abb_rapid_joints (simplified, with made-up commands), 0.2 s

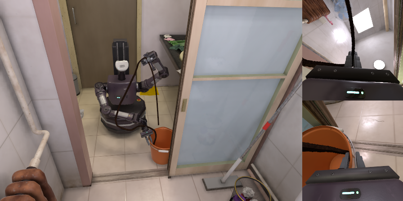R joints 70 -12 -79 59 -43 -49 -65, 601 235 242, 65 29 -70, 27 -95 -14, 20. L joints 152 38 -93 71 -43 -11 83, 580 185 1035, 94 -21 28, 2 83 55, 4. Torso joints 31. Camera 1818 22 1556, -82 13 -56, 13 99 4
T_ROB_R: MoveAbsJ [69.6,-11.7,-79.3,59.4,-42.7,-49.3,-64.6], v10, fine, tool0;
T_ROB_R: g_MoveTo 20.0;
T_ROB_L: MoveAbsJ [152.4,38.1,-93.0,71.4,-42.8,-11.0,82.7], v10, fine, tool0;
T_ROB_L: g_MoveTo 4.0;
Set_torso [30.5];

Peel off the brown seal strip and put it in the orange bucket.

T_ROB_R: MoveAbsJ [69.6,-11.5,-79.5,59.7,-42.4,-49.3,-64.5], v10, fine, tool0;
T_ROB_R: g_MoveTo 14.6;
T_ROB_L: MoveAbsJ [154.6,38.9,-91.9,68.2,-43.5,-11.2,80.0], v300, fine, tool0;
T_ROB_L: g_MoveTo 0.0;
